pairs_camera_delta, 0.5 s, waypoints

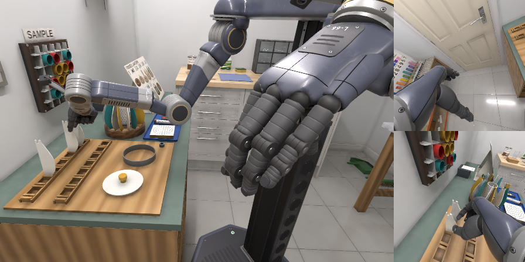R -448 -17 780, -51 77 39, 0 -45 89, 7, tips 15 31 124, 16 62 125, 7 43 74, -10 40 66, -21 39 60. L 88 28 240, -5 89 45, 89 -16 43, 96, tips 15 12 123, 21 -106 124, 4 -106 125, -13 -107 122, -28 -104 102. Base. Camera 485, 5 -89 -44

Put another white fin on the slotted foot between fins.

R: position x=-13 y=+10 z=+5 rotation rx=-0.1 ry=+0.1 rz=+0.2 grip=-1 thumb thumb_x=+0 thumb_y=+0 thumb_z=+0 index index_x=+0 index_y=+0 index_z=+0 middle middle_x=+0 middle_y=+0 middle_z=+0 ring ring_x=+0 ring_y=+0 ring_z=+0 little little_x=+0 little_y=+0 little_z=+0 | L: position x=+0 y=+0 z=+0 | base forward=+0 left=+0 turn_left=+0.0
